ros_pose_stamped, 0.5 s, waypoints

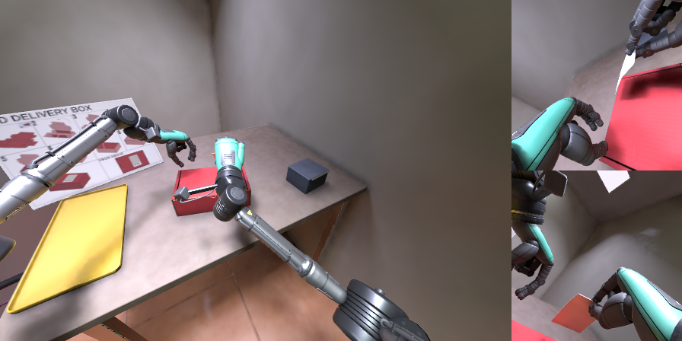R 640 -11 1011, 88 -4 -48, 48 -3 88, 0, tips 15 40 123, 17 51 125, 6 45 63, -10 43 56, -22 42 51. L 709 127 948, 9 -11 -99, -68 72 -14, 25, tips 15 -27 125, 23 -67 126, 7 -67 126, -10 -40 66, -21 -39 60. Base. Head -10 26. Camera 166 -16 1272, 80 -16 -58, -17 -98 3
right_pose: {position: {x: 0.6397, y: -0.0109, z: 1.0110}, orientation: {x: 0.623, y: 0.591, z: 0.353, w: 0.370}}
right_gripper: {position: 0.0000}
right_thumb: {thumb_x: 0.0154, thumb_y: 0.0404, thumb_z: 0.1232}
right_index: {index_x: 0.0169, index_y: 0.0509, index_z: 0.1251}
right_middle: {middle_x: 0.0063, middle_y: 0.0449, middle_z: 0.0629}
right_ring: {ring_x: -0.0097, ring_y: 0.0428, ring_z: 0.0555}
right_little: {little_x: -0.0220, little_y: 0.0422, little_z: 0.0508}
left_pose: {position: {x: 0.7087, y: 0.1267, z: 0.9476}, orientation: {x: -0.366, y: 0.928, z: -0.067, w: 0.023}}
left_gripper: {position: 0.0248}
left_thumb: {thumb_x: 0.0154, thumb_y: -0.0270, thumb_z: 0.1245}
left_index: {index_x: 0.0233, index_y: -0.0665, index_z: 0.1257}
left_middle: {middle_x: 0.0066, middle_y: -0.0669, middle_z: 0.1257}
left_ring: {ring_x: -0.0100, ring_y: -0.0401, ring_z: 0.0665}
left_little: {little_x: -0.0213, little_y: -0.0393, little_z: 0.0597}
base: {forward: 0.0000, left: 0.0000, turn_left: 0.000}
head: {pan: -0.178, tilt: 0.448}

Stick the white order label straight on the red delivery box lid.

right_pose: {position: {x: 0.6366, y: 0.0404, z: 0.9810}, orientation: {x: 0.580, y: 0.524, z: 0.456, w: 0.426}}
right_thumb: {thumb_x: 0.0171, thumb_y: 0.0485, thumb_z: 0.1203}
right_index: {index_x: 0.0185, index_y: 0.0414, index_z: 0.1214}
right_middle: {middle_x: 0.0063, middle_y: 0.0449, middle_z: 0.0628}
right_ring: {ring_x: -0.0098, ring_y: 0.0430, ring_z: 0.0552}
right_little: {little_x: -0.0217, little_y: 0.0422, little_z: 0.0508}
left_pose: {position: {x: 0.7080, y: 0.1270, z: 0.9479}, orientation: {x: -0.366, y: 0.928, z: -0.068, w: 0.023}}
left_gripper: {position: 0.0250}
left_thumb: {thumb_x: 0.0155, thumb_y: -0.0267, thumb_z: 0.1246}
left_index: {index_x: 0.0233, index_y: -0.0667, index_z: 0.1258}
left_middle: {middle_x: 0.0065, middle_y: -0.0671, middle_z: 0.1258}
left_ring: {ring_x: -0.0099, ring_y: -0.0393, ring_z: 0.0656}
left_little: {little_x: -0.0206, little_y: -0.0393, little_z: 0.0583}
base: {forward: -0.0001, left: -0.0001, turn_left: 0.000}
head: {pan: -0.175, tilt: 0.450}
